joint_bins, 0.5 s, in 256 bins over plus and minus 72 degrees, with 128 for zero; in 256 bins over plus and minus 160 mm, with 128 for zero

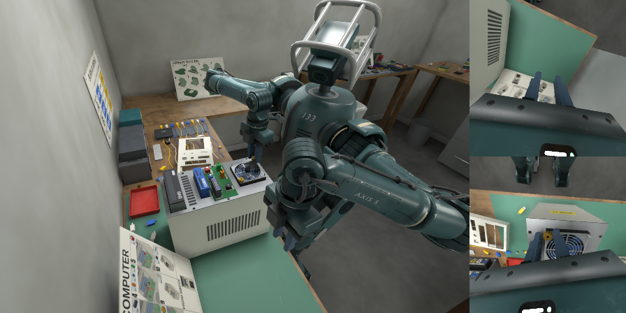R joints 106 7 -81 106 -72 96 -96, 307 49 274, 0 0 -100, -30 95 0, 23. L joints 127 71 -103 99 106 -110 38, 400 390 326, 0 0 -100, -14 99 0, 27. Torso joints 340. Base. Camera 607 616 759, -30 -74 -60, -93 36 2

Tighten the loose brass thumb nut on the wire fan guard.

133 129 124 128 132 123 169 26 128 128 128 128 128 128 128 62 127 128 128 128
